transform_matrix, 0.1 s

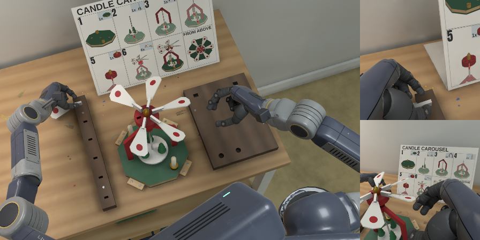R 430 -162 266, 10 67 -74, 99 0 14, 29, tips 15 25 124, 24 69 125, 6 69 125, -10 40 66, -21 39 59. L 723 182 36, 0 -56 -83, -100 0 0, 8, tips 15 -30 124, 16 -63 125, 6 -43 74, -10 -40 66, -21 -39 60. Base. Camera -37 88 1307, 42 -14 -90, -32 -95 -1
right matrix: -0.089 0.991 0.103 0.430 0.744 -0.003 0.669 -0.162 0.663 0.136 -0.736 0.266; gripper: 0.029; thumb: 0.015 0.025 0.124; index: 0.024 0.069 0.125; middle: 0.006 0.069 0.125; ring: -0.010 0.040 0.066; little: -0.021 0.039 0.059
left matrix: -0.002 -1.000 -0.005 0.723 -0.829 0.005 -0.559 0.182 0.560 0.002 -0.829 0.036; gripper: 0.008; thumb: 0.015 -0.030 0.124; index: 0.016 -0.063 0.125; middle: 0.006 -0.043 0.074; ring: -0.010 -0.040 0.066; little: -0.021 -0.039 0.060
base: 0.000 0.000 0.000

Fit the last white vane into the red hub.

right matrix: -0.089 0.991 0.103 0.430 0.744 -0.003 0.668 -0.162 0.663 0.136 -0.737 0.266; gripper: 0.030; little: -0.021 0.038 0.058
left matrix: -0.002 -1.000 -0.005 0.722 -0.829 0.005 -0.560 0.182 0.560 0.003 -0.829 0.023; thumb: 0.015 -0.031 0.124; index: 0.015 -0.063 0.125; ring: -0.010 -0.040 0.065
